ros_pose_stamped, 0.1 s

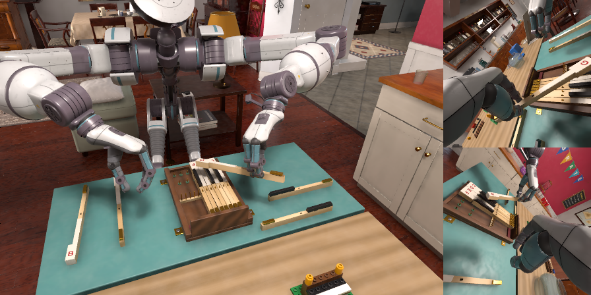R 783 -123 150, 33 4 -94, 14 99 9, 20, tips 21 38 153, 29 78 155, 6 78 154. L 763 221 141, 28 2 -96, -73 66 -20, 7, tips 22 -45 154, 31 -71 156, 6 -72 154. Base. Camera 1414 -12 651, -83 16 -54, 18 98 1
right_pose: {position: {x: 0.7831, y: -0.1228, z: 0.1505}, orientation: {x: 0.078, y: 0.982, z: 0.032, w: 0.166}}
right_gripper: {position: 0.0203}
right_thumb: {thumb_x: 0.0213, thumb_y: 0.0376, thumb_z: 0.1533}
right_index: {index_x: 0.0294, index_y: 0.0783, index_z: 0.1550}
right_middle: {middle_x: 0.0059, middle_y: 0.0782, middle_z: 0.1542}
left_pose: {position: {x: 0.7625, y: 0.2213, z: 0.1412}, orientation: {x: -0.412, y: 0.900, z: -0.050, w: 0.135}}
left_gripper: {position: 0.0068}
left_thumb: {thumb_x: 0.0215, thumb_y: -0.0445, thumb_z: 0.1541}
left_index: {index_x: 0.0305, index_y: -0.0714, index_z: 0.1563}
left_middle: {middle_x: 0.0061, middle_y: -0.0721, middle_z: 0.1544}
base: {forward: 0.0000, left: 0.0000, turn_left: 0.000}

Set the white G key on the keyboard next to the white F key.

right_pose: {position: {x: 0.7838, y: -0.1768, z: 0.1572}, orientation: {x: 0.120, y: 0.979, z: 0.017, w: 0.165}}
right_gripper: {position: 0.0201}
right_thumb: {thumb_x: 0.0213, thumb_y: 0.0370, thumb_z: 0.1529}
right_index: {index_x: 0.0293, index_y: 0.0781, index_z: 0.1550}
right_middle: {middle_x: 0.0059, middle_y: 0.0780, middle_z: 0.1541}
left_pose: {position: {x: 0.7634, y: 0.1656, z: 0.1456}, orientation: {x: -0.310, y: 0.943, z: -0.037, w: 0.114}}
left_gripper: {position: 0.0000}
left_thumb: {thumb_x: 0.0216, thumb_y: -0.0632, thumb_z: 0.1477}
left_index: {index_x: 0.0299, index_y: -0.0608, index_z: 0.1530}
left_middle: {middle_x: 0.0065, middle_y: -0.0642, middle_z: 0.1507}
base: {forward: -0.0001, left: 0.0000, turn_left: 0.000}
